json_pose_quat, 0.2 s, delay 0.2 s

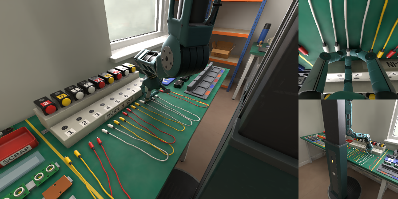R 324 -186 22, 28 -1 -96, 53 84 14, 10, tips 0 -13 152, 12 7 152, -10 6 150. Base. Camera -43 304 442, 48 -66 -58, -80 -60 2
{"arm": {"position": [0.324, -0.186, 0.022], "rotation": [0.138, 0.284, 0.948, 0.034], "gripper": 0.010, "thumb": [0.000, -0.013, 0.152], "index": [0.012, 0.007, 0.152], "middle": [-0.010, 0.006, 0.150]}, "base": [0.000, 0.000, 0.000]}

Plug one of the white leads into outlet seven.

{"arm": {"position": [0.321, -0.186, 0.019], "rotation": [0.137, 0.284, 0.948, 0.034], "gripper": 0.013, "thumb": [0.000, -0.014, 0.153], "index": [0.013, 0.008, 0.153], "middle": [-0.012, 0.007, 0.151]}}
